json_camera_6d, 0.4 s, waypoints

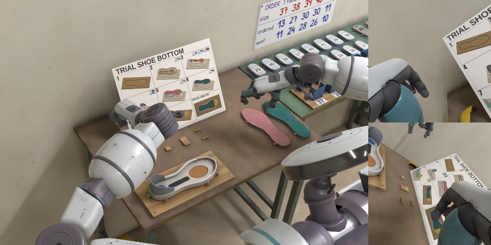R 265 -68 1756, -26 56 79, -97 -19 -18, 35, tips 23 20 141, 23 97 143, 8 54 93. L -199 19 1543, -33 52 79, 64 74 -22, 49, tips 21 -11 153, 21 -106 155, 8 -54 93. Base. Camera 1249, 3 -74 -67
{"right": {"position": [0.265, -0.068, 1.756], "rotation": [-0.054, 0.805, -0.591, -0.965, -0.194, -0.175], "gripper": 0.035, "thumb": [0.023, 0.020, 0.141], "index": [0.023, 0.097, 0.143], "middle": [0.008, 0.054, 0.093]}, "left": {"position": [-0.199, 0.019, 1.543], "rotation": [0.697, -0.429, 0.574, 0.638, 0.736, -0.225], "gripper": 0.049, "thumb": [0.021, -0.011, 0.153], "index": [0.021, -0.106, 0.155], "middle": [0.008, -0.054, 0.093]}, "base": [0.000, 0.000, 0.000]}

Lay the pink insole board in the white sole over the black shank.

{"right": {"position": [0.330, -0.029, 1.792], "rotation": [0.411, 0.643, -0.647, -0.907, 0.215, -0.362], "gripper": 0.033, "thumb": [0.023, 0.021, 0.137], "index": [0.024, 0.095, 0.140], "middle": [0.008, 0.054, 0.093]}, "left": {"position": [-0.269, -0.033, 1.575], "rotation": [0.669, -0.561, 0.488, 0.660, 0.750, -0.042], "gripper": 0.048, "thumb": [0.021, -0.010, 0.153], "index": [0.022, -0.106, 0.155], "middle": [0.008, -0.054, 0.093]}, "base": [0.000, 0.000, 0.000]}
